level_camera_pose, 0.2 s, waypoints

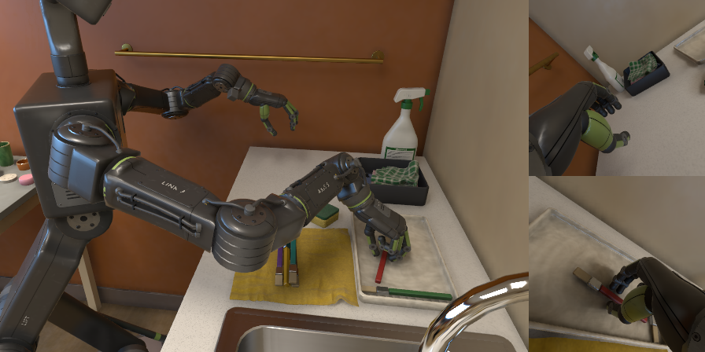R 268 551 700, 6 100 -2, 94 -6 -33, 19, tips 15 30 124, 24 64 125, 6 64 125, -10 40 66, -22 39 60. L 57 416 1112, 35 94 0, -94 35 1, 41, tips 15 -19 124, 21 -75 125, 4 -75 125, -13 -76 122, -28 -77 109. Base. Camera 1483, 0 46 89, 100 0 0
R567638425506600498594494467019t500500500i500500500m500500500r500500500l500500500 L514604528535594500406535501041t500500500i500500500m500500500r500500500l500500500 B500500500

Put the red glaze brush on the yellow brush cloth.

R567638425506600498594494467021t500499501m500500501r500500501l501500500
